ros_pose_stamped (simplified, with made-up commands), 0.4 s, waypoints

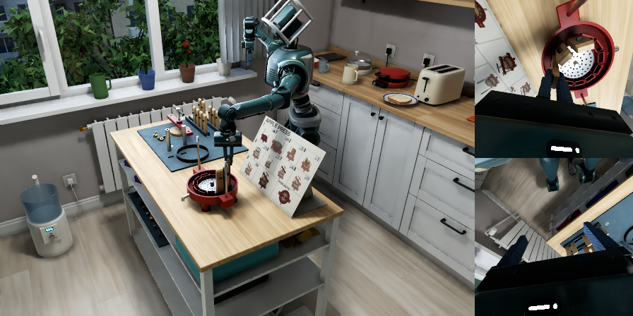R 249 -151 360, -1 0 -100, -1 100 0, 110. L 357 727 189, 0 1 -100, 100 0 0, 11. Base. Camera 315 2151 1000, 0 -87 -49, -100 0 -1
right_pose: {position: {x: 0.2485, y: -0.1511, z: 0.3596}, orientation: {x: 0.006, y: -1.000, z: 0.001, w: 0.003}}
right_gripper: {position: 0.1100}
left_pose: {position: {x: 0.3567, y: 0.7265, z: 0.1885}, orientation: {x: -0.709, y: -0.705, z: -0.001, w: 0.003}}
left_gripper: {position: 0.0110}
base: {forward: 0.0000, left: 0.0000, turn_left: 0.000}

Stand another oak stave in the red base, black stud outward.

right_pose: {position: {x: 0.2486, y: -0.1513, z: 0.3599}, orientation: {x: 0.001, y: -1.000, z: 0.000, w: 0.000}}
left_pose: {position: {x: 0.3567, y: 0.7265, z: 0.1685}, orientation: {x: -0.709, y: -0.705, z: -0.001, w: 0.003}}
left_gripper: {position: 0.0000}
base: {forward: -0.0002, left: 0.0003, turn_left: 0.000}
